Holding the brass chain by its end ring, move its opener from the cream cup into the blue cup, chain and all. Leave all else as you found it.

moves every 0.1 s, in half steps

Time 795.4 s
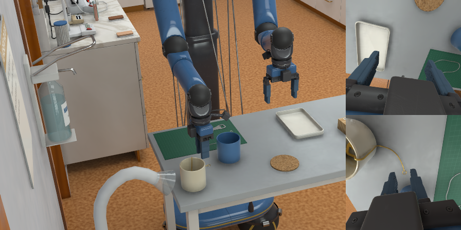C529 R508760644500600500464500593029e489689721 L581729681500600500404500472094e580695757

hold
R501500503
R501502503500500500492
R503508502
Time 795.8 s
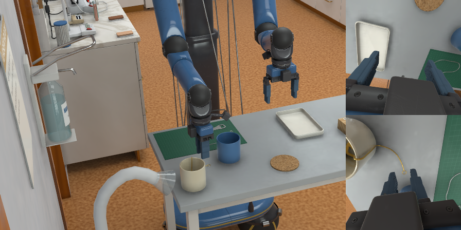C529 R508761644500600500464500593029e489690721 L581729681500600500404500472094e580695757

R508518503
R515532506
R519544508
R514544507
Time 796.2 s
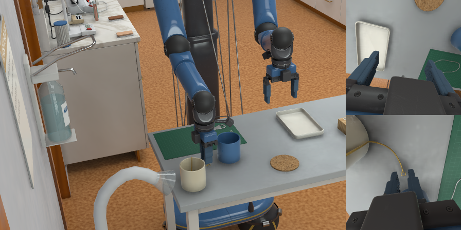C529 R512769645500600500464500593021e491688720 L581729681500600500404500472094e580695757

R508534503
R504524501
R502516501
R499508502
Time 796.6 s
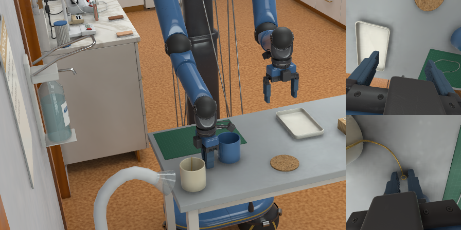C529 R513773645500600500464500593020e492686718 L581729681500600500404500472094e580695757

R499508502500500500492
hold
hold
R499508502500500500495
